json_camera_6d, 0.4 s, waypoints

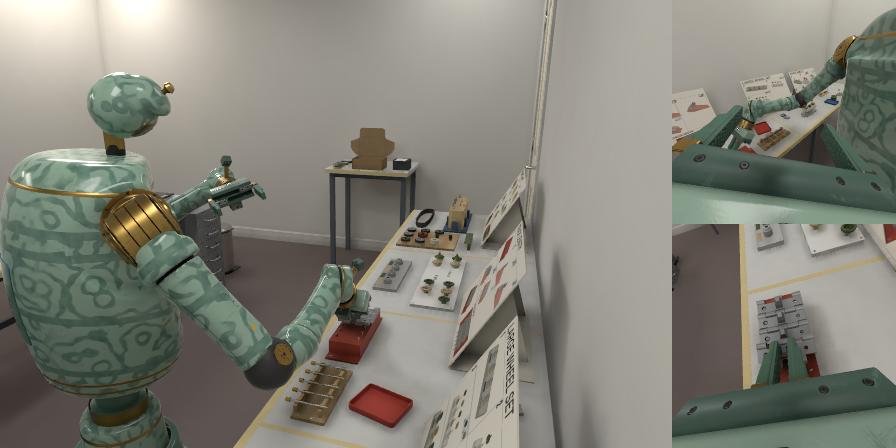R 47 232 1286, 23 49 84, 95 9 -31, 11. L -248 -55 1290, 43 32 -84, -88 36 -31, 110. Base. Camera 1469, -1 -96 -28
{"right": {"position": [0.047, 0.232, 1.286], "rotation": [0.231, -0.867, 0.441, 0.946, 0.095, -0.309], "gripper": 0.011}, "left": {"position": [-0.248, -0.055, 1.290], "rotation": [-0.207, -0.876, -0.436, -0.879, 0.362, -0.310], "gripper": 0.110}, "base": [0.000, 0.000, 0.000]}

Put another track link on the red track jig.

{"right": {"position": [0.047, 0.241, 1.288], "rotation": [0.231, -0.864, 0.447, 0.946, 0.091, -0.312], "gripper": 0.000}, "left": {"position": [-0.248, -0.055, 1.290], "rotation": [-0.208, -0.875, -0.436, -0.879, 0.363, -0.310], "gripper": 0.110}, "base": [0.000, 0.000, 0.000]}
